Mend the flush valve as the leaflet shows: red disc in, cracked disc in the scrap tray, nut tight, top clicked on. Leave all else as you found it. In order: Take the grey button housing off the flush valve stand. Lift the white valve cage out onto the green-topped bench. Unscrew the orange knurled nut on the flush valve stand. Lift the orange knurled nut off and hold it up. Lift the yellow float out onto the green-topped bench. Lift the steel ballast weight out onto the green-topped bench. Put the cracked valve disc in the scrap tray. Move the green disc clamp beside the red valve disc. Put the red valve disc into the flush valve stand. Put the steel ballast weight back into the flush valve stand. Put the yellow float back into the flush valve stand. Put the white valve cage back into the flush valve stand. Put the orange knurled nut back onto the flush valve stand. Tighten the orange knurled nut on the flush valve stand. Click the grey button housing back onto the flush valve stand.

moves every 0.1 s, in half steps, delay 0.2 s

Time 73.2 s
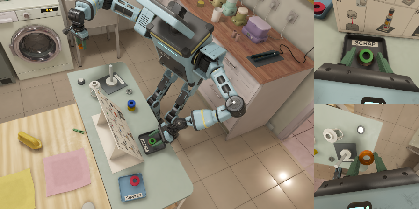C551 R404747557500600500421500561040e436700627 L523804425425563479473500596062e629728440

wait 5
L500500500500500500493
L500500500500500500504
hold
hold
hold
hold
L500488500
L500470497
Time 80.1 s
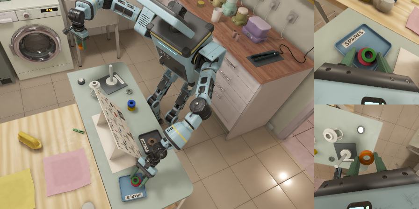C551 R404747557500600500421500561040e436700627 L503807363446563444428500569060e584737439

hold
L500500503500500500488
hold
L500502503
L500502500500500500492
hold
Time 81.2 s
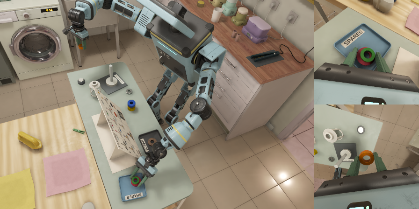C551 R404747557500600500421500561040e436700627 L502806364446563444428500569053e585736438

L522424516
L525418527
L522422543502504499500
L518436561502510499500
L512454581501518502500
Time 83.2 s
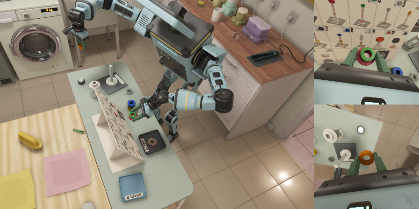C551 R404747557500600500421500561040e436701627 L490768450423563487483500599053e602713436

L454486599500524500500
L454486599500522500500
L454486599500522500500
L454484599500522500500
L454484599501522502500
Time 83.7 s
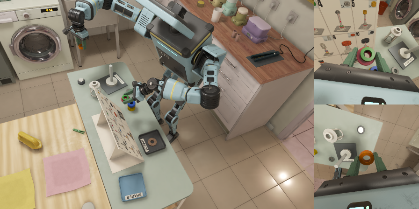C551 R404747557500600500421500561040e436701627 L477764478423563503504500600053e582709440

L454484599501524502500
L454484599500524500500
L454484599500522500500
L456486599500522500500
L456486599500522500500
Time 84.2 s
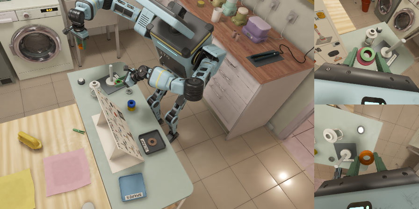C551 R404747557500600500421500561040e436701627 L464760506425563520526500597053e562705449

L458492598501522502500
L461498598501524502500
L468504591500520500500
L476508575500516500500e454498549
L485510551500512500500e471498534
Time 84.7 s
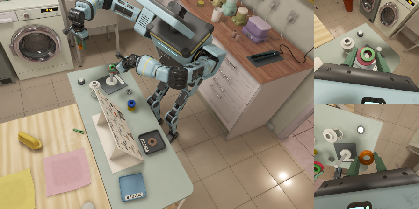C551 R404747557500600500421500561040e436701627 L453758533431563536546500589053e544702464

L493506528501508502500
L497506512
L498500504
hold
hold
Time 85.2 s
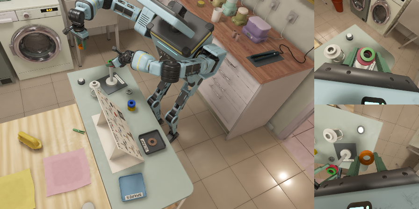C551 R404747557500600500421500561040e436700627 L450760543434563542553499585053e539703469

hold
hold
L500500500
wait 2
L498504501
L498510504
L499514506
L498518504
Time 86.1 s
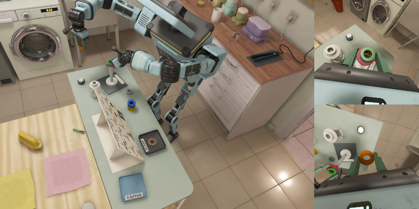C551 R404747557500600500421500561040e436700627 L450760544434563542553499585053e539703469

L498522504
L500526503
L500538500
L502552499
L502570499
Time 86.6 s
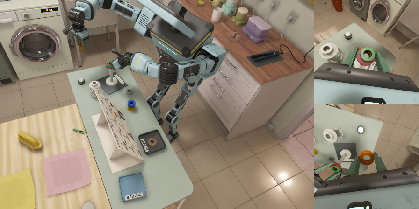C551 R404747557500600500421500561040e436700627 L449767545434563542553499585053e537710469

L500584500
L501592502
L501590502
L501572502
L503554500
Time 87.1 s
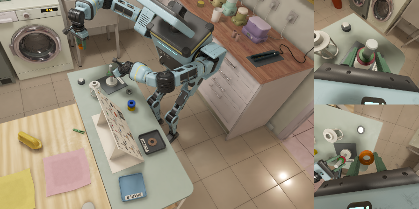C551 R404747557500600500421500561040e436700627 L449788545434563542553499585053e535729470

L503534500499502498500
L501520502
L501510502500500500500
L501510502
hold
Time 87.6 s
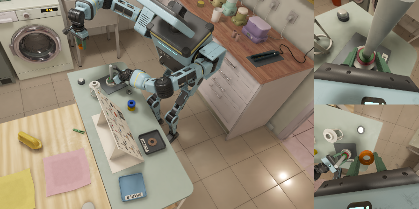C551 R404747557500600500421500561040e436700627 L449799545434563541553500585053e535736471

L503502500
hold
hold
L500500500500500500500
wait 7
L500500500500500500515
hold
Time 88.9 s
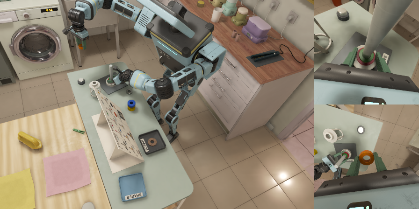C551 R404747557500600500421500561040e436700627 L449800545434562541553500585053e536737471

hold
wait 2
L503498498
L511494494
L522486486502500499500
L535476479
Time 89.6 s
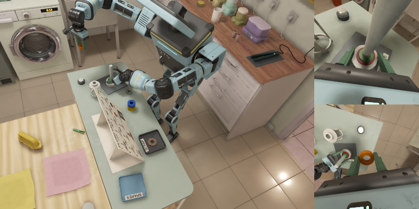C551 R404747557500600500421500561040e436700627 L450800544434562541553500585068e536737470

L550472470
L566472461499500498497
L577482456
L581496455
L582510457
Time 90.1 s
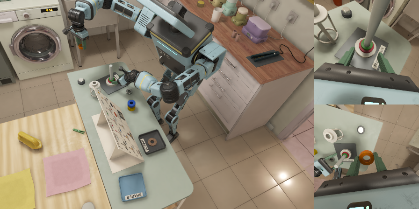C551 R404747557500600500421500561040e436700627 L463793536434563541553500585065e548732457

L582514457e580522451
L581516458e581520455
L576514459e579510462
L559512469
L537506483
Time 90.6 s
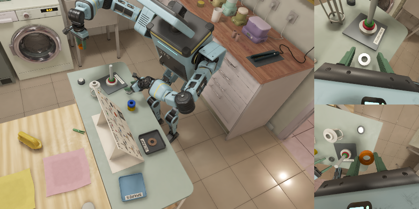C551 R404747557500600500421500561040e436700627 L486796524434563541553500585065e569736443

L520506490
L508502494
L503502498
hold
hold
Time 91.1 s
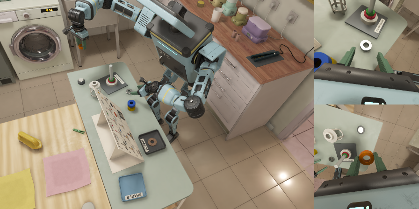C551 R404747557500600500421500561040e436700627 L493797520434563541553501585065e576736441

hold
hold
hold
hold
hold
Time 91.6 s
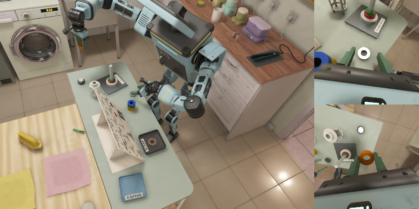C551 R404747557500600500421500561040e436700627 L493798520434563541553500585065e576736441

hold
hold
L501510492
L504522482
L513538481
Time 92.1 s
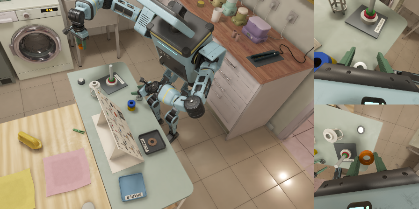C551 R404747557500600500421500561040e436700627 L493798519434563541553500585065e576737441

L518546484
L517536490
L511522494
hold
hold
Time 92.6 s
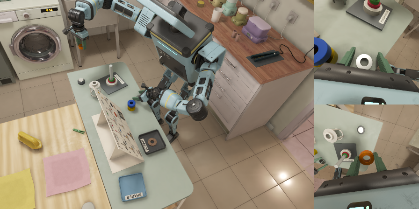C551 R404747557500600500421500561040e436700627 L497807515434563541553500585065e581743441

L500502500500500500476
hold
hold
hold
L498502497500500500494
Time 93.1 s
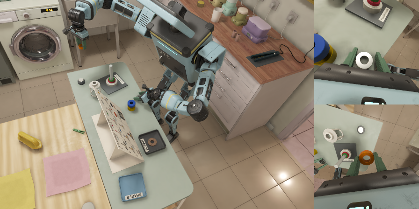C551 R404747558500600500421500561040e436700627 L497808516434563541553500585045e582743441

hold
hold
hold
L500490500
L500474500
L497446502
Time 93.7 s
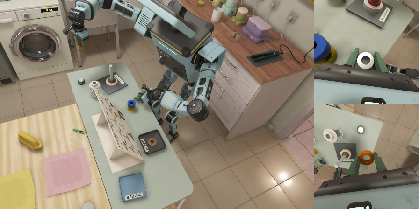C551 R404747557500600500421500561040e436700627 L497808515434563541553500585044e582742440

L494424502
L485410506
L475406513e474424505
L462408523e463424510
L450414530
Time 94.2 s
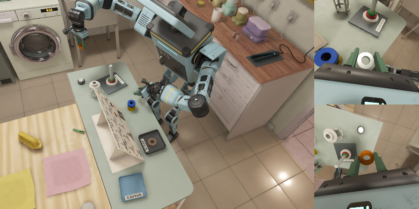C551 R404747557500600500421500561040e436700627 L495789516434563541553500585044e578725440

L440426537
L431434541
L428444543
L423448544
L420454547
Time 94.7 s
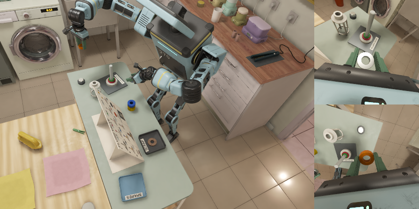C551 R404747557500600500421500561040e436700627 L480769526435563542554500584044e561706449

L420462549498498501500e436468562
L420478549e435490563
L423494547e441498561
L443504534501500502500
L467506519
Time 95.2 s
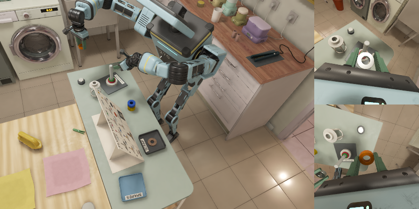C551 R404747558500600500421500561040e436700627 L460759539435563541553500585044e546698463

L485502506
L494502502
L497502500
hold
hold
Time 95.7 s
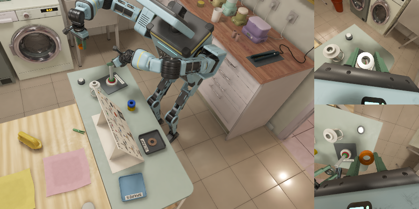C551 R404747557500600500421500561040e436700627 L451760544434563541553500585044e539699471

L502500499
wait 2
L492502506
L483504510
L481510511
L484514509
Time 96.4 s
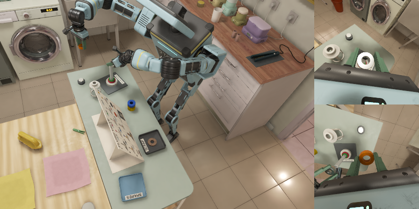C551 R404747557500600500421500561040e436700627 L450761545434563541553500585044e538700473

L492520506
L497526502
L500544500
L501564502
L501588502
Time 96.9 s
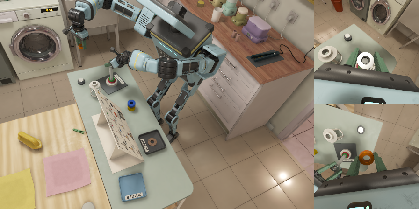C551 R404747557500600500421500561040e436700627 L447767547434563541553500585044e535706474

L503600500
L503590500
L501568502
L501542502
L503522500
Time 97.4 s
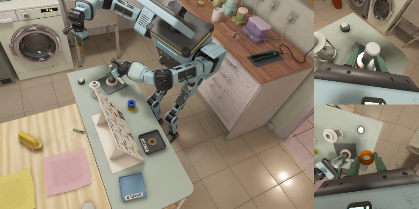C551 R404747557500600500421500561040e436700627 L446790547434563541553500585044e533727473

L503510500
L501508502
hold
hold
hold
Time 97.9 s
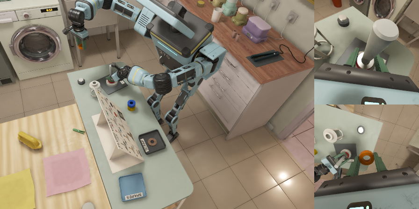C551 R404747557500600500421500561040e436700627 L446795547434563541553500585044e533730474

L501500502500502500515
hold
hold
hold
L502498496
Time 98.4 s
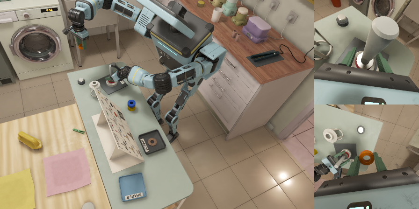C551 R404747558500600500421500561040e436700627 L447795547434563542554500584059e532730474

L510494493
L521486487
L532476479
L546468468500498500500
L562464457e552482439
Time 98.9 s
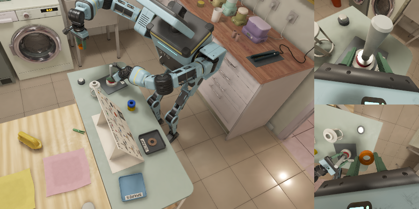C551 R404747557500600500421500561040e436700627 L451792544434563542553500585059e536728469

L571466445500496500500e565482433
L575472437500494500500e571486435
L575480433500494497500e578490437
L573484431502494499500e585486440
L573486431502492499500e586488449
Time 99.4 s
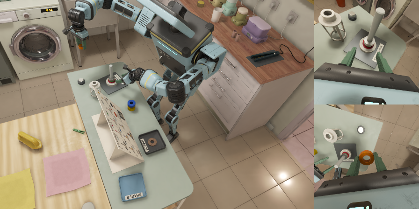C551 R404747557500600500421500561040e436700627 L470784528432563538550500587059e554724451

L573486431500492500500
L571492428500492500500
L569506425499492498500
L560518423499492498500
L552534422502490499500
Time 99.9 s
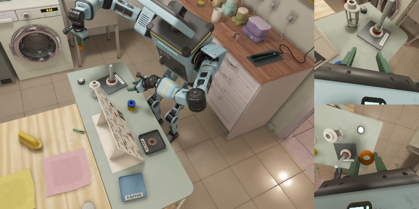C551 R404747557500600500421500561040e436700627 L490782508430563533543500590059e580721439

L543548426502490499511
L533558431500492500500
L521554445500494500500
L511538464500496500500
L503522480
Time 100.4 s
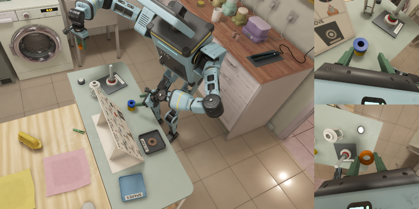C551 R404747557500600500421500561040e436700627 L500794489427563528535500594070e599727436

L501510492499498498500
L500504497
hold
hold
hold
hold
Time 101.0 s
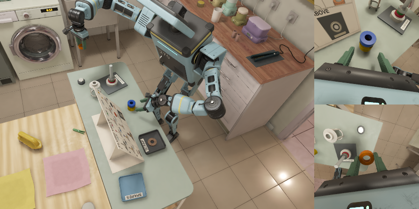C551 R404747557500600500421500561040e436700627 L501797486427563526534500594070e600728436

hold
L491506502
L480514507
L466526511
L455534513
L456532515
L464528512
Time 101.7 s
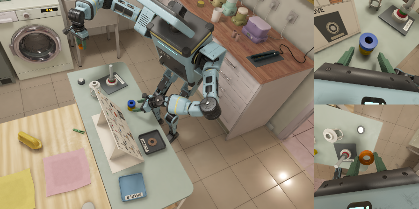C551 R404747557500600500421500561040e436700627 L494802488427563527534500594070e592733437

L473520507
L482512506
hold
hold
L502500499498500501476
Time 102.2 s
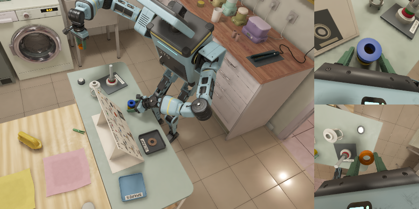C551 R404747557500600500421500561040e436700627 L487807491427563527534500594070e585738439

hold
hold
hold
hold
hold
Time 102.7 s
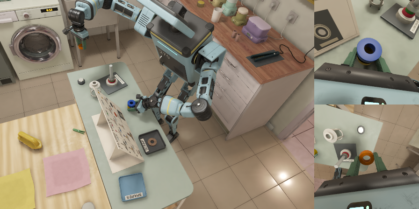C551 R404747557500600500421500561040e436700627 L487807491427563526534500594051e585738439

L500490500502500499493
L500476500
L498456501
L497438502500500500504e501454494
L492418509
L484406519
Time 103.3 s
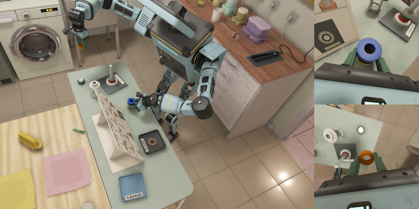C551 R404747557500600500421500561040e436700627 L487798491427563526534500594051e585731438

L473406535500504500500
L464416549500506500500
L455428563500508500500
L449440572498510501500
L444448579500510503500
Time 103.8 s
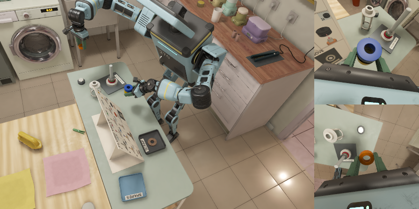C551 R404747557500600500421500561040e436700627 L481776500428563529537500593051e579714440

L442454580501508502500e425470543
Re500498500 L442456580500508500500e429464552
L442458580500510500500e431462558
L442466583500510500500e433466564
L442476583500510503500e435474567
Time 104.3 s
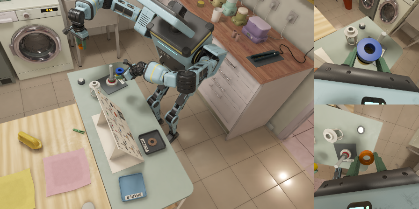C551 R404747557500600500421500561040e436700627 L464762524431563536546500589051e554700455

L447490574500508503500e440490564
L456502562500506500500e450502554
L469508543500504500500
L482506523501504502500
L493502510
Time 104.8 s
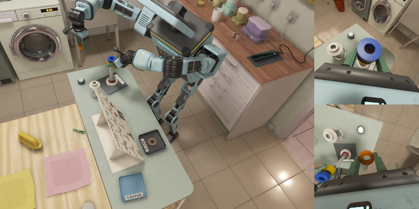C551 R404747558500600500421500561040e436700627 L451760543434563540552500585051e540697472

L498500504500500500500
hold
hold
hold
hold
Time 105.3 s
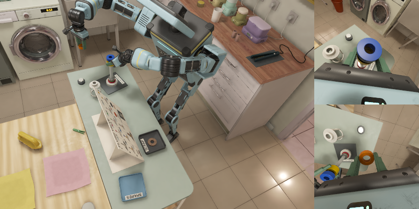C551 R404747557500600500421500561040e436700627 L450760545434563541553500585051e538697473

hold
L500510500
L498520501
L498526501
L500530500
L500542500
L501556502
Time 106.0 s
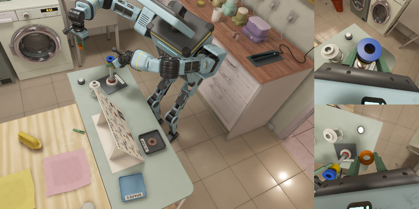C551 R404747557500600500421500561040e436700627 L450764545434563541553500585051e537702472

L501574502
L501584502
L501578502
L501562502
L503540500
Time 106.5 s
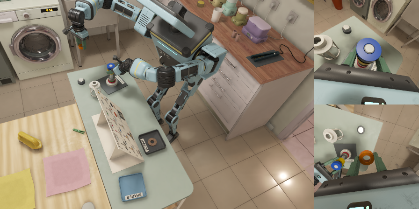C551 R404747557500600500421500561040e436700627 L450783545434563541553500585051e535721470

L503522500
L501512502
L501508502
L501504502
hold
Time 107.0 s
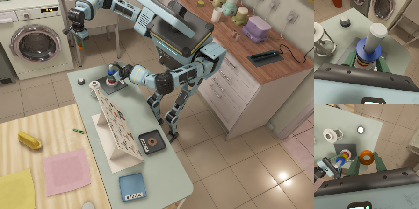C551 R404747557500600500421500561040e436700627 L450791545434563541553500585051e535727471

hold
L501500502500502500519
hold
hold
hold
